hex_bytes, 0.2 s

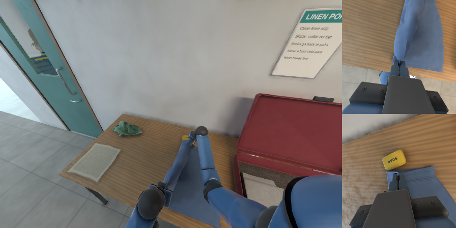R 171 724 598, -9 88 47, 94 23 -24, 7. L -33 633 207, 14 89 44, 96 -1 -30, 7. Base. Head -12 38. Camera 836, 0 61 79, 100 0 0

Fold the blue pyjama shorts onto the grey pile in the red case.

7FA7E3807800800800EB08027E27FE800800800F397F57F2801800800
